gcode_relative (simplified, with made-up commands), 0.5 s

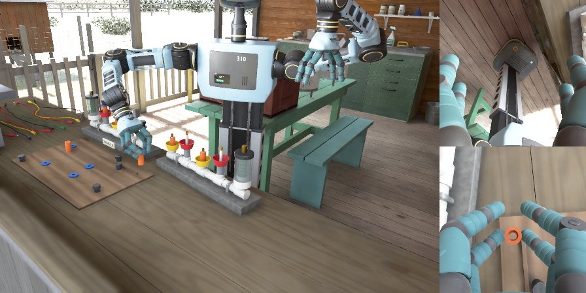R 486 -212 976, 27 59 -76, 90 -43 -1, 16, tips 18 -16 131, 19 16 131, -19 17 131, -19 -17 131. L 349 339 1254, 0 0 -100, 64 -77 0, 112, tips 19 66 131, 19 -66 131, -19 -66 131, -19 66 131. Base. Camera 1413 355 1465, -88 -27 -40, -31 95 3

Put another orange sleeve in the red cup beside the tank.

T1 G91 G1 X15.3 Y96.2 Z47.9 A-0.1 B-0.1 C-11.6 S16.5
T2 G91 G1 X0.1 Y0.4 Z-0.2
